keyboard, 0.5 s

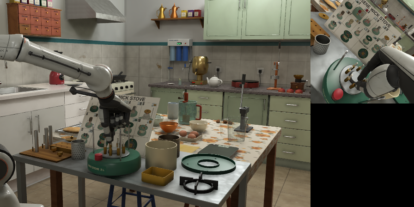R -175 340 1287, 1 100 3, 28 -3 96, 0, tips 22 55 176, 24 76 178, 9 64 89, -15 61 79, -31 59 72. Base. Camera 483, 0 15 99, 100 -1 0

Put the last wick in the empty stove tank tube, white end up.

> a1 f11 s1 thumb 0 -4 2 index -1 5 2
